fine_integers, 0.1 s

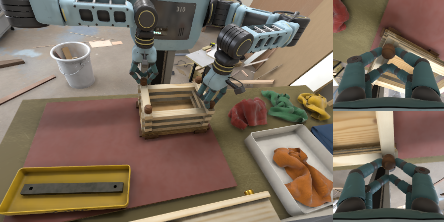R 293 -116 159, 1 -1 -100, -6 -100 1, 18, tips 19 -17 131, 19 18 131, -19 7 127, -19 -5 127. L 430 105 158, 0 1 -100, 46 -89 0, 19, tips 19 18 130, 19 -18 131, -19 -5 127, -19 6 127. Base. Camera 790 -162 551, -62 20 -76, 17 98 12
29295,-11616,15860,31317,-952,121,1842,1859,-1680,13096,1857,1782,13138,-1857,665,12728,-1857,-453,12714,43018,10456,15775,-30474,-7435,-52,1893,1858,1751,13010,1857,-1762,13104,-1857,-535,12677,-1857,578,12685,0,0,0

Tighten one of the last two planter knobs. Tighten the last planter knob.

29477,-10645,15829,29578,-10382,106,402,1829,-53,12418,1857,-809,11945,-1857,-419,12098,-1857,727,12096,42805,11542,15817,-31252,2061,-149,397,1861,361,12443,1857,673,11972,-1857,559,12074,-1857,-608,12040,-16,-7,-2
